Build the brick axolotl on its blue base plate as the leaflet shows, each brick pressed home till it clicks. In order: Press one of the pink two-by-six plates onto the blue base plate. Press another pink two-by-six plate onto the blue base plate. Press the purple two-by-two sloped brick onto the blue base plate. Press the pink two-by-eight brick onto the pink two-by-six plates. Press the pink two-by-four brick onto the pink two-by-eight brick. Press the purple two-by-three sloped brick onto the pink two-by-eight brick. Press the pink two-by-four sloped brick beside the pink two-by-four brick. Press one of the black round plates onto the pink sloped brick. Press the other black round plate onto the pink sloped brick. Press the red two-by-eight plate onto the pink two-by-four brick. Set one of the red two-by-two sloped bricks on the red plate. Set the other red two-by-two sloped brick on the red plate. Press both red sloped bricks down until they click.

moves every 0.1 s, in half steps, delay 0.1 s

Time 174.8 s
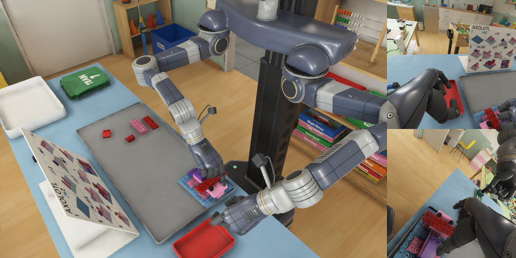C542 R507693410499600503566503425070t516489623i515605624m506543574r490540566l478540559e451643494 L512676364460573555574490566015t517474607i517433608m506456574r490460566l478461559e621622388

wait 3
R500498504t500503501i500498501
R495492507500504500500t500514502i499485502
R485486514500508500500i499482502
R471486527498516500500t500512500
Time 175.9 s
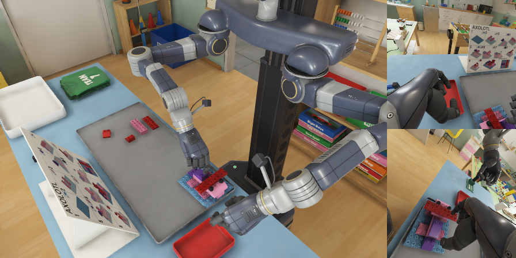C542 R494690421498600502546503411037t515510625i515580626m506543574r490540566l478540559e443639510 L512676364460573555574490566015t517474607i517433608m506456574r490460566l478461559e621622388

R437500555500534500500t500507499i501495499m500500499r500500499e482492576
R435500555500534500500t500502500i500497500m500500501r500500501e486490578
R436502557500534500500t500503500i500496500
R435500555498534500500t500504500m500500501r500500501
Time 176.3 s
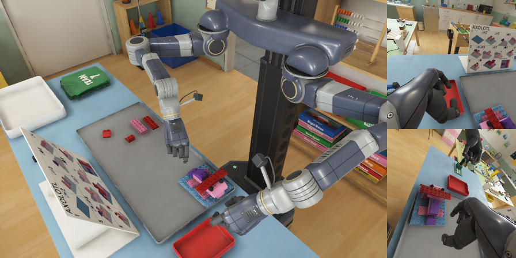C542 R480690433499600502521502402030t515515624i515576625m506543574r490540566l479540559e440637528 L512676364460573555574490566015t517474607i517433608m506456574r490460566l478461559e621622388

R437502555498536502500t501505500i501495500m500500499r500500499
R438504557500536502500t500502500i500499500m500501500r499500500e505492568
R435504555500534500500t500503500i500496500m500500499r500500499e509494567
R435504555500534500500t499500500i500502500m500500501r500500501e511496569
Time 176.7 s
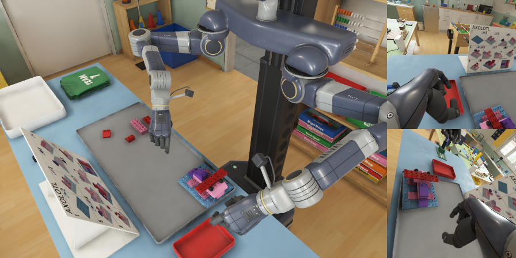C542 R467691443499600501497501400025t515518624i515573625m506544574r490540566l478540559e440637541 L512676364460573555574490566015t517474607i517433608m506456574r490460566l478461559e621622388

R437506555500534500500
R437506555500534500500t500499500
R435506555500534500500
R435508555500534500500e520498554
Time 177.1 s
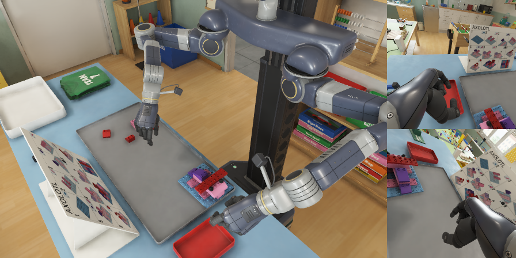C542 R451692456500600501468500405026t515518624i515575625m506543575r490540567l479540559e445638559 L512676364460573555574490566015t517474607i517433608m506456574r490460566l478461559e621622388

R437510555500536500500r500500499
R437510555500536502500
R437512555500534502500
R439516553500532500500e520506532
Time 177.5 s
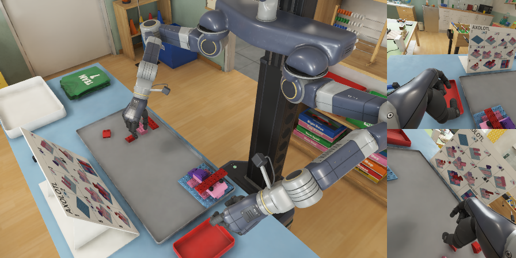C542 R437695468500600500444500417026t515518624i515575625m506543575r490540566l479540559e450639569 L512676364460573555574490566015t517474607i517433608m506456574r490460566l478461559e621622388

R443518548500530500500
R452520541500526500500
R463522532500520500500
R478520520500512502500
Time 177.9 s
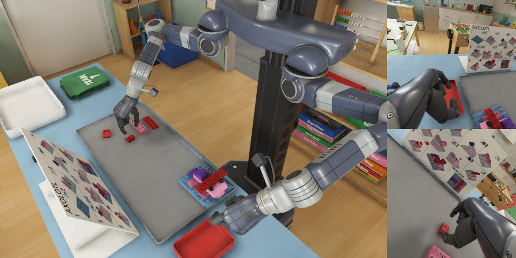C542 R427699476501600500430500429026t515518624i515575625m506543575r490540566l479540559e453641573 L512676364460573555574490566015t517474607i517433608m506456574r490460566l478461559e621622388

R491516511500508502500
R498508504
hold
hold
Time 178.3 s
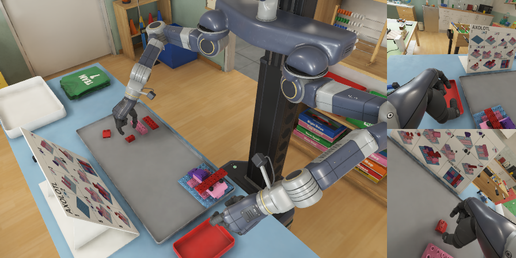C542 R424702478500600500426500432026t515518624i515575625m506543575r490540566l479540559e454644575 L512676364460573555574490566015t517474607i517433608m506456574r490460566l478461559e621622388

hold
hold
hold
R502498500
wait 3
R500510500
R500524500
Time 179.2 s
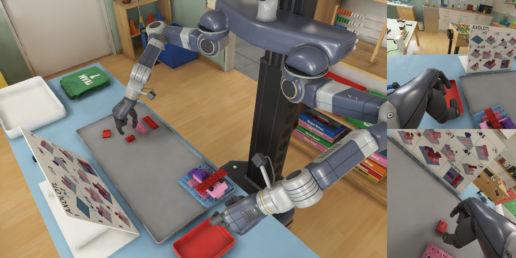C542 R424702478500600500426500432026t515518624i515575625m506543575r490540566l479540559e454644574 L512676364460573555574490566015t517474607i517433608m506456574r490460566l478461559e621622388

R500532502e502516498
R500532502e502514498
R500526502
R502520502
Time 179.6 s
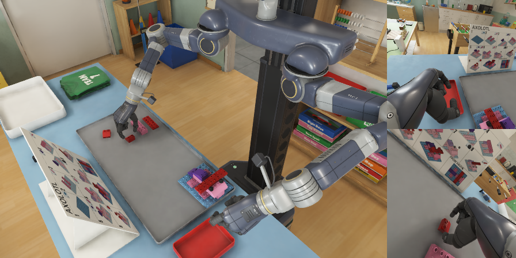C542 R424708478500600500426500432026t515518624i515575625m506543575r490540566l479540559e454647574 L512676364460573555574490566015t517474607i517433608m506456574r490460566l478461559e621622388

R502514502
R502510502
hold
hold
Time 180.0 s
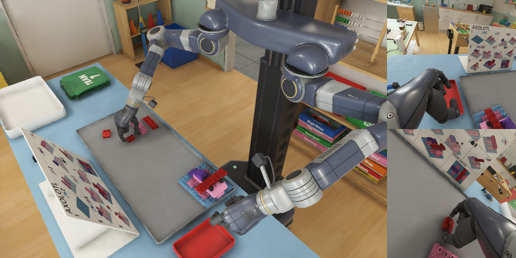C542 R424712478500600500426500432026t515518624i515575625m506543575r490540566l479540559e455649574 L512676364460573555574490566015t517474607i517433608m506456574r490460566l478461559e621622388

hold
Rt500505500i500495500
hold
Ri500495500
Rt500504500i500495500
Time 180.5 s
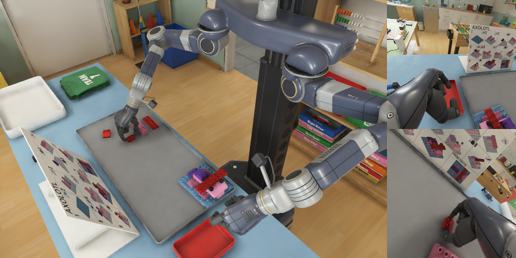C542 R424712478500600500426500432020t515522624i516571626m506543575r490540566l479540559e455649574 L512676364460573555574490566015t517474607i517433608m506456574r490460566l478461559e621622388

Rt500504500i499495500
R500500502i500495500
Ri500496499
Rt501510498i502489497m500500497r500500498l500500499
Rt501517495i502483494r500500497l501500497
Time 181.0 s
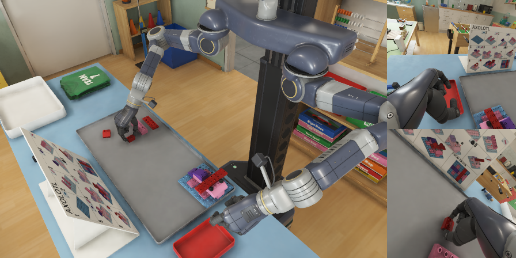C542 R424712478500600500426500432016t515524625i515568626m506543575r490540566l479540559e455649574 L512676364460573555574490566015t517474607i517433608m506456574r490460566l478461559e621622388

Rt502520494i503481494m500500497
Rt501520494i502481494m500500497r500500497
R500498500m500500497r500500497l500500498
Rm500500497l500500498
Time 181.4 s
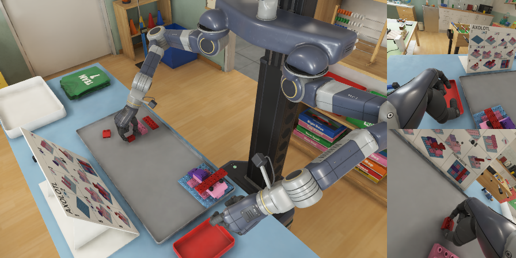C542 R424712478500600500426500432014t515526624i515566625m506544571r490540562l479540556e455649574 L512676364460573555574490566015t517474607i517433608m506456574r490460566l478461559e621622388

Rm500500497r500500497l500500498
Rm500500497r500500497l500501498
R502494502
R504484502m500500497r500501498l500501498
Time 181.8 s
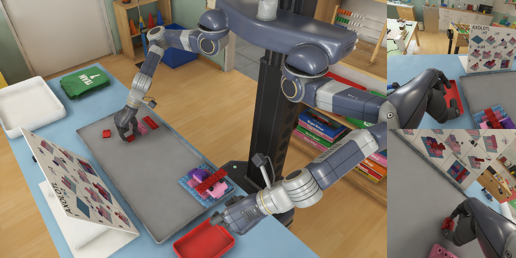C542 R424712478500600500426500432014t515526624i515566625m506544567r491540559l479540553e455649574 L512676364460573555574490566015t517474607i517433608m506456574r490460566l478461559e621622388

R511470493500494500500
R526456477500486500500
R542450461500476500500m500501498r499501499l500501499e480466480
R555456450500468500500e475464471
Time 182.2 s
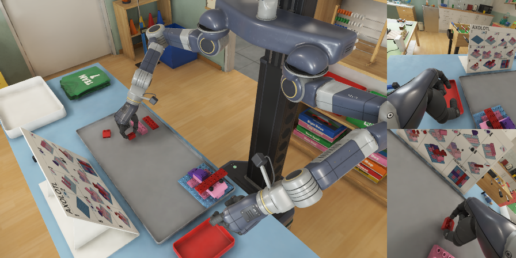C542 R427706476500600500430500429014t515526624i515566625m507544564r491541557l478541552e453646573 L512676364460573555574490566015t517474607i517433608m506456574r490460566l478461559e621622388

R564464443500464498500e474474463
R566470443500464498500r500501499e475484456
R566474443498464500500e477488452
R566480443498464500500e477490450
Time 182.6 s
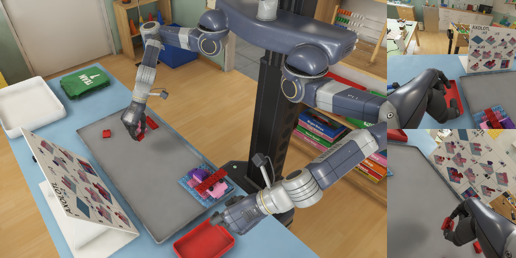C542 R442697462500600500453500412015t515526624i515566625m507545563r490542556l478542551e447639562 L512676364460573555574490566015t517474607i517433608m506456574r490460566l478461559e621622388

R564482441500462500500e476488442
R564484441500462500500e479494434
R566486441500464498500e481496434
R566488443498464498500e485498433
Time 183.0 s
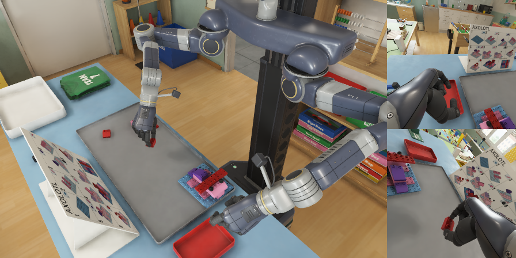C542 R456693448500600501480500402015t515526624i515566625m507545563r490542556l478542551e442637549 L512676364460573555574490566015t517474607i517433608m506456574r490460566l478461559e621622388

R564488443498464500500
R564488443500464500500
R566490443500462500500
R564492443498462500500e500504424
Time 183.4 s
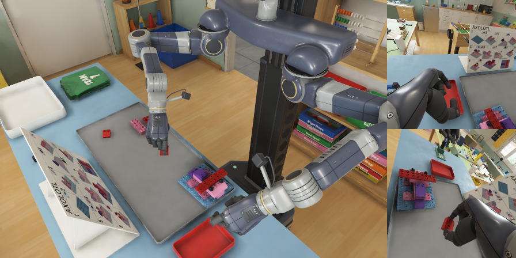C542 R469691437500600501505501400015t515526624i515566625m507545563r490542556l478542551e440637536 L512676364460573555574490566015t517474607i517433608m506456574r490460566l478461559e621622388

R564494443498464498500e506506421
R564494443500464498500e510510421
R564494443500464500500e515512418
R564496443498464500500e521512417
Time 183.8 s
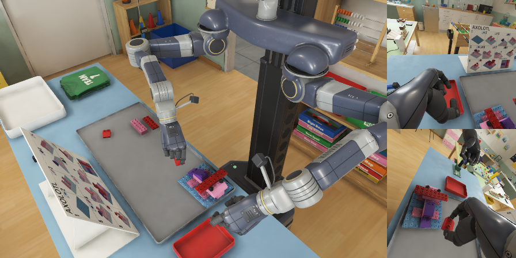C542 R483690423500600501533500406015t515526624i515566625m507545563r490542556l478542551e441638519 L512676364460573555574490566015t517474607i517433608m506456574r490460566l478461559e621622388

R565498445498464500500e526512421
R561500447500466500500e532514422
R552504456500472500500e533516432
R539512468498478500500e527514451
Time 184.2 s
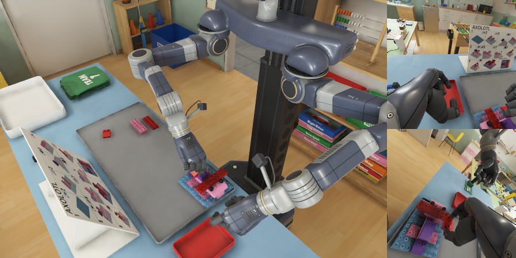C542 R497690411500600501557501418015t515526624i515566625m507545563r490542556l478542551e447641500 L512676364460573555574490567015t517474607i517433608m506456574r490460566l478461559e621622388

R522520482498486500500
R508520495
R502514502
R500506504
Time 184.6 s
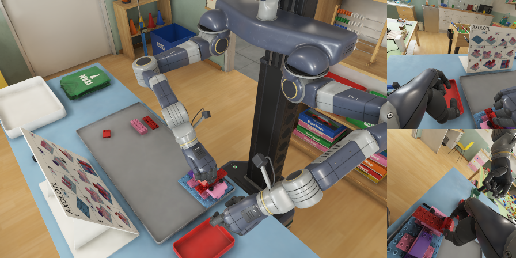C542 R503694405500600500566501425015t515526624i515566625m507545563r490542556l478542551e451644493 L512676364460573555574490566015t517474607i517433608m506456574r490460566l478461559e621622388

hold
hold
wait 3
R498498504
hold
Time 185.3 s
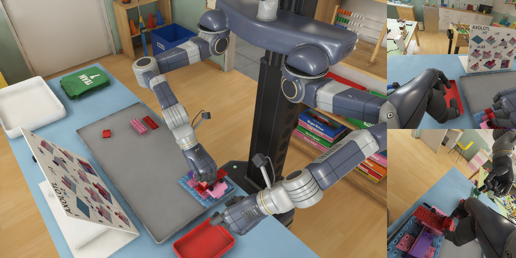C542 R503694405500600500566500425015t515526624i515566625m507545563r490542556l478542551e451644494 L512676364460573555574490566015t517474607i517433608m506456574r490460566l478461559e621622388

hold
hold
R500504502
R500506502500502500500
R502506502
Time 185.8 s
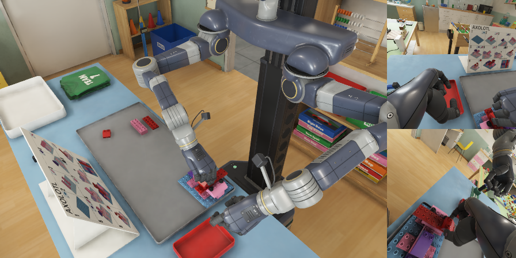C542 R502695405500600500566500425015t515526624i515566625m507545563r490542556l478542551e451645494 L512676364460573555574490566015t517474607i517433608m506456574r490460566l478461559e621622388

Rt500520494r500501500
R500502504
R500502504
R500502502
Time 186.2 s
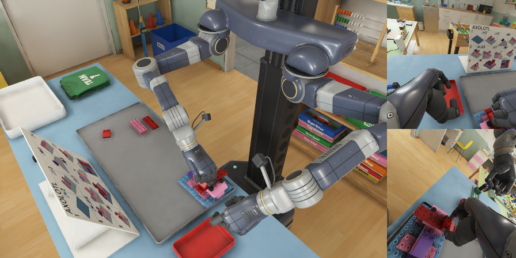C542 R503696406500600500566501424015t513526624i515567625m507545563r490543556l478542551e451645494 L512676364460573555574490566015t517474607i517433608m506456574r490460566l478461559e621622388

R500502502
R500502502
R500502504
hold
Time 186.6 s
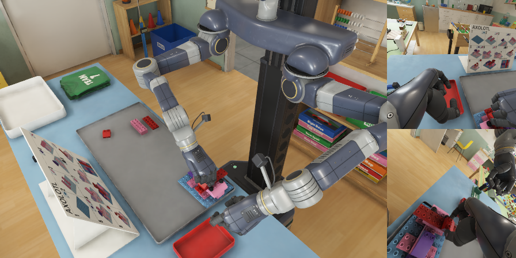C542 R503697405500600500566500424015t513526624i515567625m507545563r490543556l478542551e451646494 L512676364460573555574490566015t517474607i517433608m506456574r490460566l478461559e621622388

hold
Rt503519495
R500500502
Rt502515496i503485496
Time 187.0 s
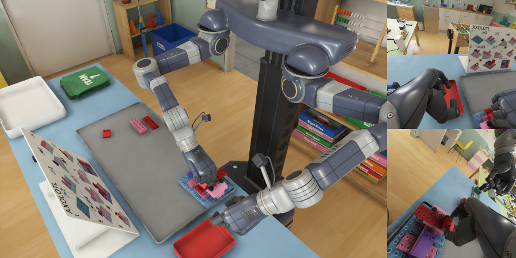C542 R503697406500600500565500424015t514526624i515567625m507545563r490543556l478542551e451646494 L512676364460573555574490566015t517474607i517433608m506456574r490460566l478461559e621622388

Rt500505499i501495499
R500498502t499499500i500501500
Rt499498500i500502500
Rt499497500i500503500
Rt499496500i500504500
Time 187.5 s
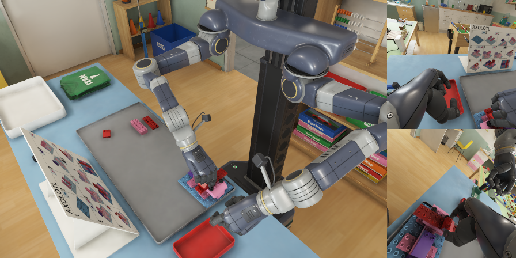C542 R503697405500600500566501424019t514523624i515569625m507545563r490543556l478542551e451646494 L512676364460573555574490566015t517474607i517433608m506456574r490460566l478461559e621622388

Rt500494500i500506500m500499505r500499502l501498502
R500498504t501496500m500498507r500498506l500499503
Rm500498508r500499504l501498506
R500496502m500500506r500499503
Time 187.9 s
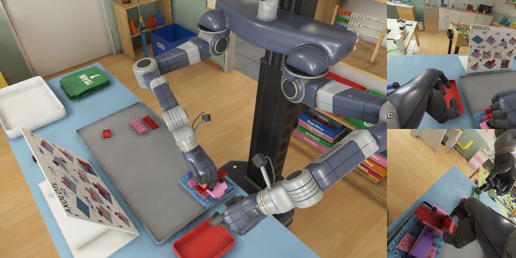C542 R503697406500600500566500424025t514519624i515575625m507543568r490541560l478540554e451646494 L512676364460573555574490566015t517474607i517433608m506456574r490460566l478461559e621622388

R500484502m500501504r500500502l500500503
R498472504500502500500m500501503l500500502
R484470516500510500500r500500502l500500502
R467472530500520500500r500500502e476478539
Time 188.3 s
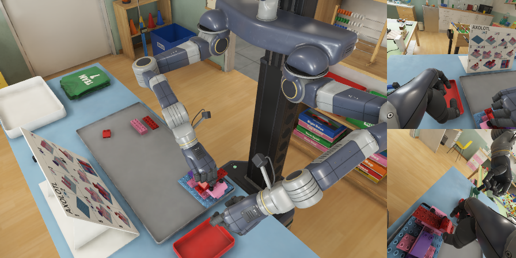C542 R502693406500600500564500423026t514518624i515575625m507543574r490541562l478540558e451644494 L512676364460573555574490566015t517474607i517433608m506456574r490460566l478461559e621622388

R452480541500528500500r500500502e470476556
R441492549500534500500r500500502e469480568
R437496551500536500500e473488571
R439498551500536500500r500499501e477486571
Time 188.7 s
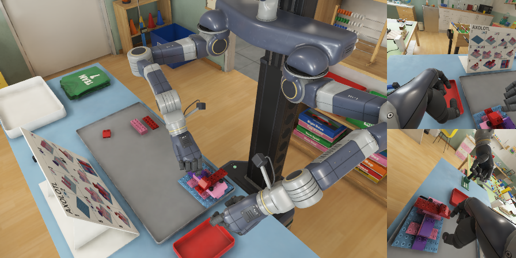C542 R490690415500600500545500411026t514518624i515575625m507543574r490541565l479540559e445640506 L512676364460573555574490566015t517474607i517433608m506456574r490460566l478461559e621622388

R441500551500536500500r500499501
R439500551500536500500
R437498549500536500500
R437500551500536500500e495484563
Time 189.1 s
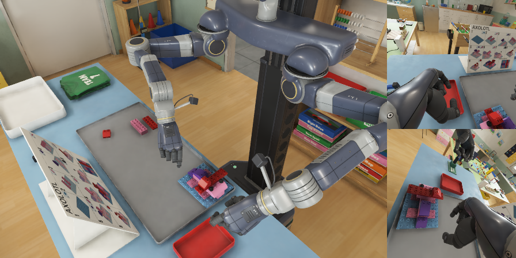C542 R475690427500600500515500401026t514518624i515575625m507543574r490540566l479540559e440637525 L512676364460573555574490566015t517474607i517433608m506456574r490460566l478461559e621622388

R439500551500536500500
R439502551502536500500
R439502551502538500500
R439502549500538502500
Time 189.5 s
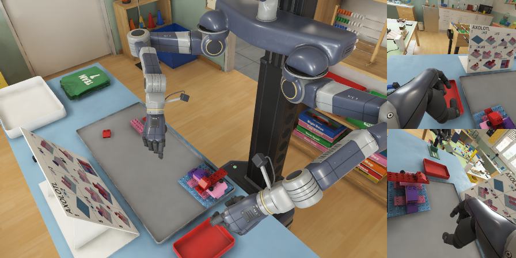C542 R463690436501600500491500400026t514518624i515575625m507543574r490540566l479540559e440635536 L512676364460573555574490566015t517474607i517433608m506456574r490460566l478461559e621622388

R439502549500536502500e505490550
R439502551500536500500e507490548
R439504551500536500500e509498545
R439506551502536500500e508500541
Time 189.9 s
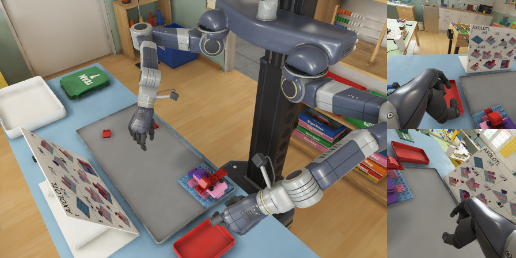C542 R449691447500600499463500407026t514518624i515575625m507543574r490540566l479540559e441634547 L512676364460573555574490566015t517474607i517433608m506456574r490460566l478461559e621622388

R439504549500536500500e510500537
R439504549500536502500
R439504551500536500500
R439504551500536500500
